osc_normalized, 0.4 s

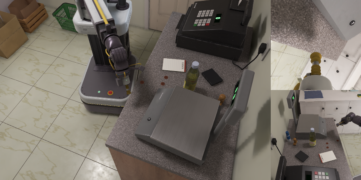R 608 307 74, 49 26 -83, 68 49 55, 40. Camera 1181 448 918, -57 -11 -81, -13 99 -4

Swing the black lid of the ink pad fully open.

[-0.375, 0.466, 0.003, -0.173, -0.104, 0.540, -1.00]
